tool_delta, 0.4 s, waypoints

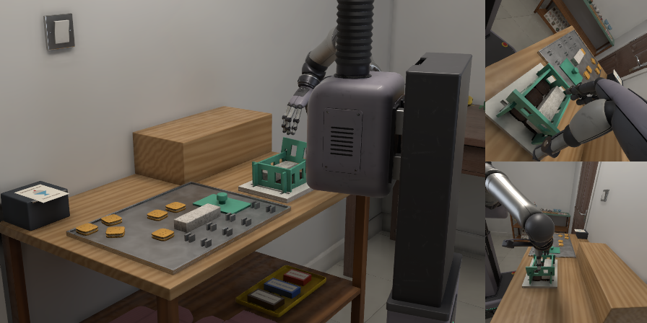R 162 468 1814, 0 100 0, -62 0 -78, 81, tips 13 -10 103, 18 89 104, 3 89 105, -10 89 102. Base. Camera 1421, 0 30 95, 100 1 0

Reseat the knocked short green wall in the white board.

R501500504499499499474t500519501i500483501m500484500r500485500 B500500500
